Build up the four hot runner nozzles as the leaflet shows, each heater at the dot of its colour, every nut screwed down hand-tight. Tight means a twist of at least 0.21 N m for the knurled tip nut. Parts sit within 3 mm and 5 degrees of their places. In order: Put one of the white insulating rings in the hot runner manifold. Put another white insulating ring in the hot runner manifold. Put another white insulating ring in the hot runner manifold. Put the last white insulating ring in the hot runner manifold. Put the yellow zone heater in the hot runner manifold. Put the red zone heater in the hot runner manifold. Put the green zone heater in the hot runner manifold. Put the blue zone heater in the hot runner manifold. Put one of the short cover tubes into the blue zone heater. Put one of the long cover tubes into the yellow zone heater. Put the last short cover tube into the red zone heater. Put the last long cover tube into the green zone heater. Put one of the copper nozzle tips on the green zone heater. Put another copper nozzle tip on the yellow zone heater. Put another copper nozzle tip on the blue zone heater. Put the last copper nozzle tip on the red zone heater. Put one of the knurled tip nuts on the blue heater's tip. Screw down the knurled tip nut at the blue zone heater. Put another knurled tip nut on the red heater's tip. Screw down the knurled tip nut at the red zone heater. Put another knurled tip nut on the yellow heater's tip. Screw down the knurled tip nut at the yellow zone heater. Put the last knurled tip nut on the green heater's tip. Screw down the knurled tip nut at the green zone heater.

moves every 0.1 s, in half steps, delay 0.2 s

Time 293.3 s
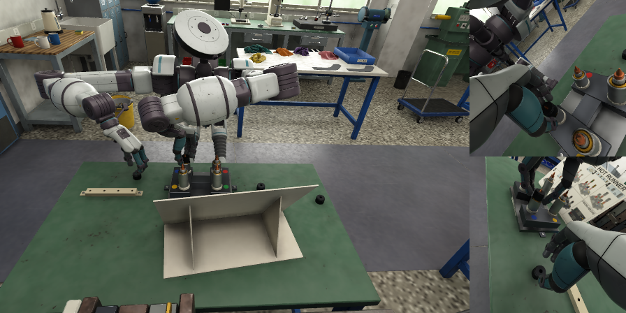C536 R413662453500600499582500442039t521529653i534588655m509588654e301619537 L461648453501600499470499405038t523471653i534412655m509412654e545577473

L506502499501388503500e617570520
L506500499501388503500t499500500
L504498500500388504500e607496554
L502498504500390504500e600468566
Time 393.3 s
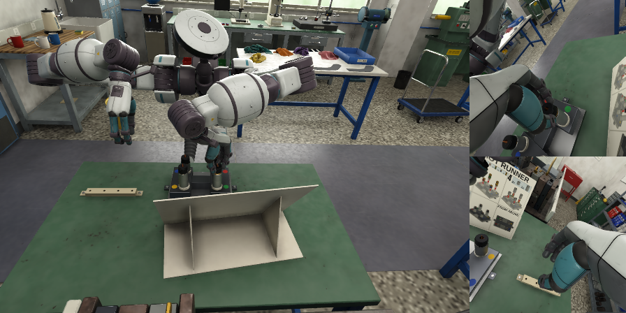C536 R419617438500600499499499400040t521528654i534587655m509588654e317594511 L493641433500600500442500419023t522465653i534421654m509422654e560573479

L501500498500444500500t500501500i500499500m500499500e510498504
L503500499500418500500t500503500i500497500m500497500
L500500500500400500500t500507500i499492500m500492500e549512516
L503502499501390503500t500506500e576536518
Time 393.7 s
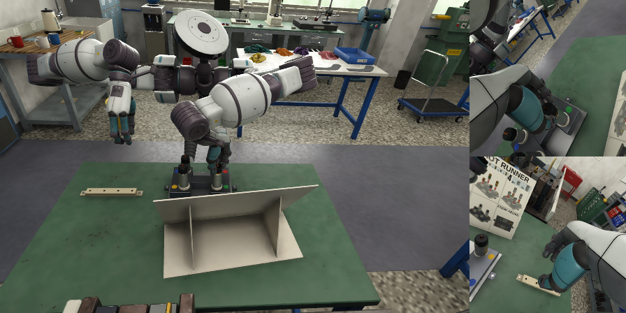C536 R419617438500600499499499400040t521528654i534587655m509588654e317594511 L493641433500600500459500409027t522467653i534419654m509419655e560572479

L503500499501388503500t499503500i500496500m500495500e600568521
L504500500501388503500m500499500e613584530
L503502502501388503500e615580542
L502500501500388504500e607556554
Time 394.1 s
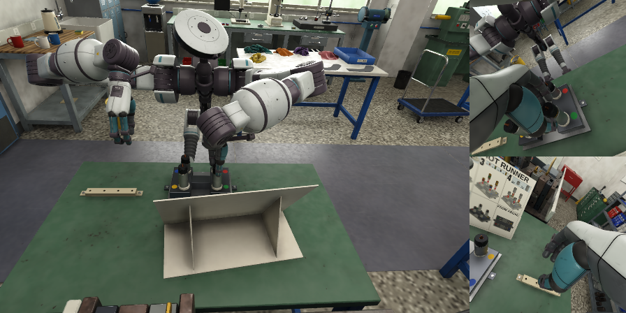C536 R418617438500600499499499400040t521528654i534587655m509588654e316594511 L493641433501600500530499405040t522473653i533412654m509412655e573579482

L502498501500388504500
L501496503498390503500e587484580
L501496503498390503500e574456586
L501496503498398503500
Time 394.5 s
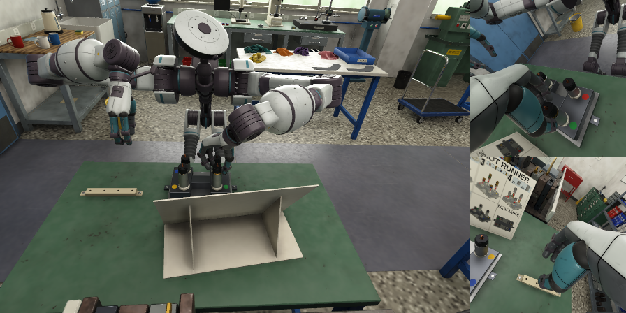C536 R419617438500600499499499400040t521528654i534587655m509588654e317595511 L493641433501600501589499454040t521472653i534412654m509412655e594589492

L501498503498408503500e540442572
L501500503496418502500
L499498502496428502500e505426553
L499498502496436502500
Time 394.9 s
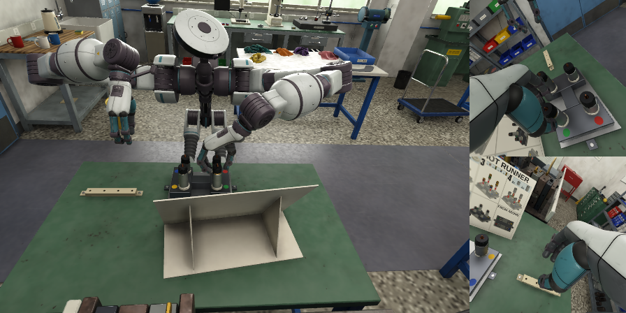C536 R419617438500600499499499400040t521528654i534587655m509588654e316594511 L493641433501600502597499523040t521472653i534412654m509412655e605579507

L501498503497438501500
L501500503498438499500e485452521
L499500502498440499500e491478506
L500500500498440499500e493498493
